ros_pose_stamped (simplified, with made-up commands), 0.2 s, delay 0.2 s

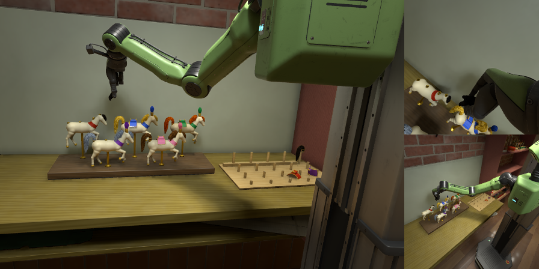R 530 -555 281, -2 -11 -99, 31 -95 10, 12, tips 15 26 124, 15 63 125, 7 45 63, -10 43 56. Base. Camera 245 498 412, -4 -97 -25, -100 3 7
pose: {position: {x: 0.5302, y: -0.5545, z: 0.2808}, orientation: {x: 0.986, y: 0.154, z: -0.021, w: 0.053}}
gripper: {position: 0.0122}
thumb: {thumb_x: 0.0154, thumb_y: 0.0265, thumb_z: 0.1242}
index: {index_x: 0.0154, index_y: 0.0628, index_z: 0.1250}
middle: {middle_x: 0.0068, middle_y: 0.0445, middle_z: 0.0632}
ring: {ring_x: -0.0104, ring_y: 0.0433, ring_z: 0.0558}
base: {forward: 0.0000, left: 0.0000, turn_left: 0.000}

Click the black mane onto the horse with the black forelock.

pose: {position: {x: 0.5293, y: -0.5548, z: 0.2815}, orientation: {x: 0.986, y: 0.154, z: -0.021, w: 0.054}}
gripper: {position: 0.0001}
thumb: {thumb_x: 0.0163, thumb_y: 0.0387, thumb_z: 0.1213}
index: {index_x: 0.0172, index_y: 0.0514, index_z: 0.1217}
middle: {middle_x: 0.0068, middle_y: 0.0446, middle_z: 0.0632}
ring: {ring_x: -0.0103, ring_y: 0.0429, ring_z: 0.0562}
base: {forward: 0.0382, left: 0.0010, turn_left: 0.055}
